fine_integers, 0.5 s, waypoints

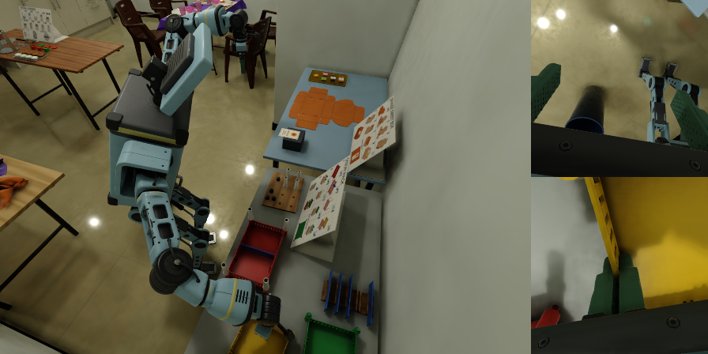R 405 -663 41, 0 0 -100, -56 -83 0, 3. L 412 434 482, 0 0 -100, 0 -100 0, 110. Base. Camera 372 -850 1070, 8 65 -75, 99 -12 0
40472,-66290,4114,-30033,9196,-35,267,41242,43380,48231,31408,2,4,11000,0,0,0

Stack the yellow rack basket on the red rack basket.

40326,-63002,14351,-30134,8798,-85,0,41220,43396,48249,31407,2,9,11000,0,-7,-1
